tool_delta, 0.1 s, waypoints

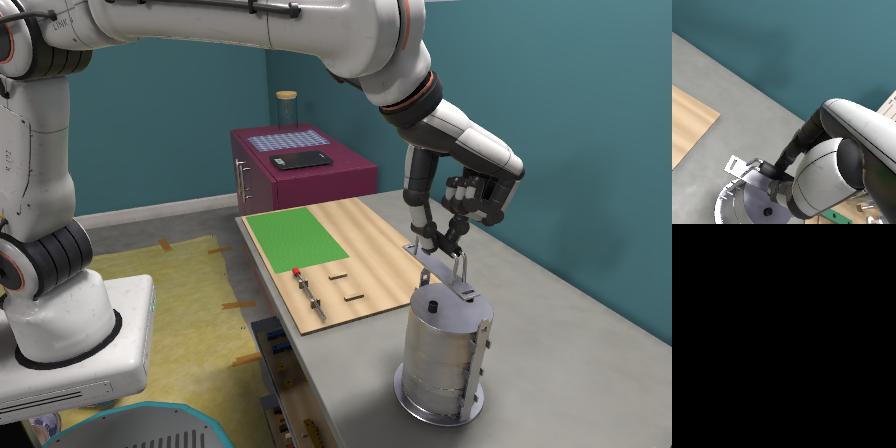R 145 260 478, 0 100 1, 94 0 35, 4, tips 21 46 176, 24 79 178, 9 64 89, -14 61 80, -31 59 72. Base. Camera 508, 0 45 89, 100 0 0

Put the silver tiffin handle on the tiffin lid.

R467505501500500502496t504517495i502484494m500500500r500500500l501500500
